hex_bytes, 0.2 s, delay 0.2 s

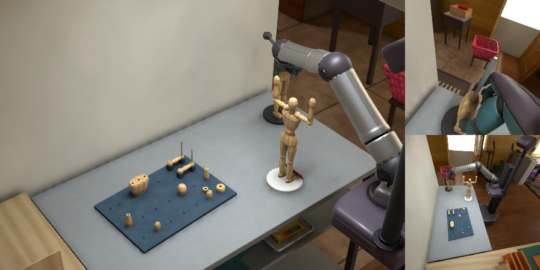R 317 1312 2099, -24 93 28, 78 0 63, 39, tips 16 11 124, 16 84 125, 7 45 63, -10 43 56, -22 41 51. Base. Camera 1517, 0 61 79, 100 0 0

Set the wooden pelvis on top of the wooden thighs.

80C7FE7F48008008008F07FF7888067FD871801800800800800800800800800800800800800
